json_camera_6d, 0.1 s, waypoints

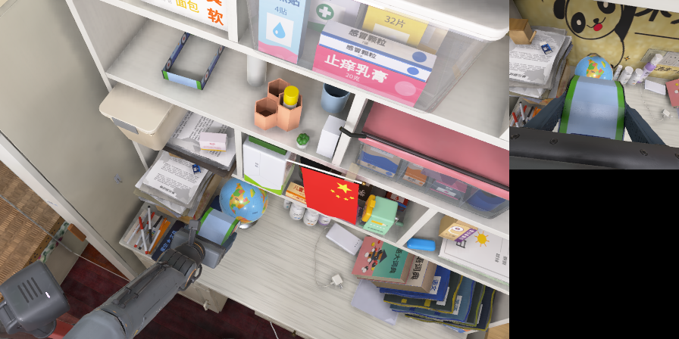R -109 173 1248, 26 -20 94, 91 39 -17, 95. Camera 2314, 1 -46 -89
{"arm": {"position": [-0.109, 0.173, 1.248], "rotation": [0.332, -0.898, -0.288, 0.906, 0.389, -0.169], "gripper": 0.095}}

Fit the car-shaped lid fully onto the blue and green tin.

{"arm": {"position": [-0.103, 0.162, 1.220], "rotation": [0.339, -0.899, -0.276, 0.904, 0.393, -0.171], "gripper": 0.086}}
